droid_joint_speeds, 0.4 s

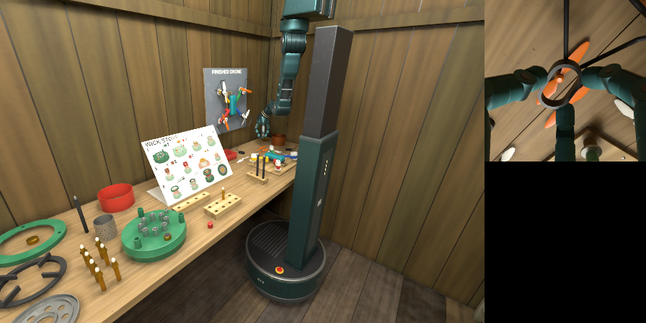R joints 45 12 80 34 -70 118, 409 -252 874, 0 -1 -100, -98 -19 0, 34, tips 0 -27 152, 21 12 152, -21 12 152. Torso joints 822. Base. Camera -511 1040 1352, 60 -69 -40, -75 -66 1

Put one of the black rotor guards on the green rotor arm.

[0.31, -0.56, 0.94, 0.22, -1.01, -0.67, 0.87, 0.000, 0.000, 0.000, 0.002, -0.002, 0.002, -0.003, 0.000, 0.000, 0.000, 0.000, 0.000, 0.000]
